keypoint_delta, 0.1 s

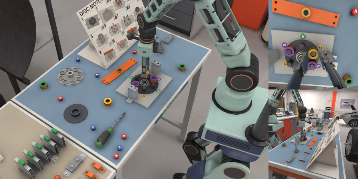R 62 987 1003, 0 100 0, 25 0 97, 33. Base. Camera 1039, 1 75 67, 100 -1 0

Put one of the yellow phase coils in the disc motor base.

R500505500502500508498500492
